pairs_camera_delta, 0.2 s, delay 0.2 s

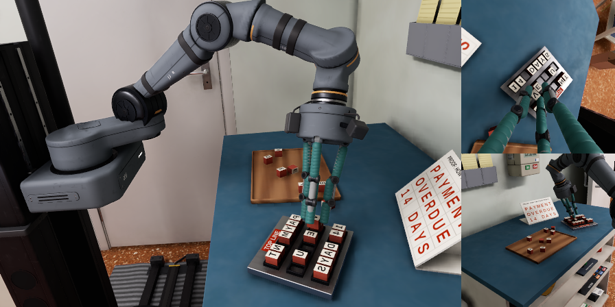R 153 113 601, -12 99 4, -48 -3 -88, 26. Base. Camera 424, -9 -91 -39

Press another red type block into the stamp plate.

position x=+0 y=+3 z=+2 rotation rx=-0.1 ry=-0.5 rz=-0.2 grip=-26 | base forward=+0 left=+0 turn_left=+0.0
